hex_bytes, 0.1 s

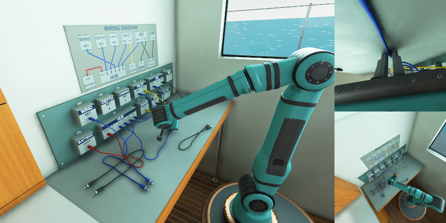R -1 514 833, 17 71 69, -97 1 23, 12. Camera 531, -2 44 90, 100 4 0

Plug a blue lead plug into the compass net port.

74182B74376480275CFFF
